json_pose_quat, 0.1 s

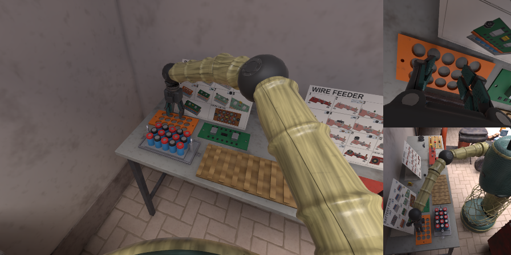R 864 268 56, 0 -1 -100, -13 -99 1, 61. Base. Camera 131 18 667, 71 15 -69, 21 -98 0
{"arm": {"position": [0.864, 0.268, 0.056], "rotation": [0.004, 0.998, -0.065, 0.002], "gripper": 0.061}, "base": [0.000, 0.000, 0.000]}

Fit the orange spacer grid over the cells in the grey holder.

{"arm": {"position": [0.864, 0.269, 0.054]}}
